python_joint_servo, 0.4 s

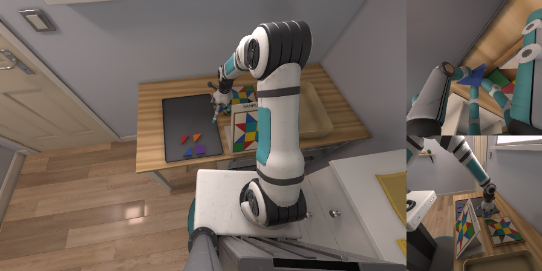R joints -11 40 102 1 37 106, 585 108 52, -1 1 -100, -9 -100 -1, 27, tips 0 -21 146, 109 -36 133, 13 17 146, -13 17 147, -107 -34 135. Torso joints 672. Base. Camera 6 190 818, 46 2 -89, 4 -100 0
arm.servo_j([-0.197, 0.705, 1.785, 0.014, 0.653, 1.843])
arm.gripper.move(0.027)
arm.move_thumb(0.000, -0.021, 0.146)
arm.move_index(0.109, -0.036, 0.133)
arm.move_middle(0.013, 0.017, 0.146)
arm.move_ring(-0.013, 0.017, 0.147)
arm.move_little(-0.107, -0.034, 0.135)
torso.move(0.672)
base.move(0.000, 0.000, 0.000)

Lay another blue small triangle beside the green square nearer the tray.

arm.servo_j([-0.090, 0.813, 1.603, 0.004, 0.725, 2.291])
arm.gripper.move(0.024)
arm.move_thumb(0.000, -0.020, 0.145)
arm.move_middle(0.012, 0.016, 0.146)
arm.move_ring(-0.012, 0.017, 0.146)
arm.move_little(-0.110, -0.036, 0.131)
